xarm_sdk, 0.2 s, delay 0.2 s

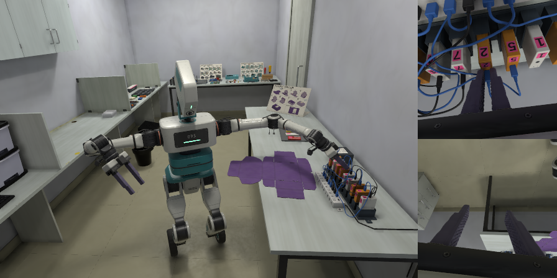R 427 -331 212, 33 47 -82, -82 57 0, 70. L 510 779 130, 26 66 -71, -93 37 0, 11. Base. Camera 1448 -236 860, -88 23 -40, 28 96 -6
right.set_servo_cartesian([427.0, -330.5, 212.4, -180.0, 35.2, -124.8])
right.set_gripper_position(464)
left.set_servo_cartesian([510.4, 779.1, 130.1, 179.8, 44.8, -111.8])
left.set_gripper_position(75)
base.move(0.0, 0.0, 0.0)

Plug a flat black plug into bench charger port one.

right.set_servo_cartesian([426.8, -330.8, 212.3, -180.0, 35.2, -124.8])
left.set_servo_cartesian([510.1, 778.6, 131.0, 179.8, 45.0, -111.8])
left.set_gripper_position(174)
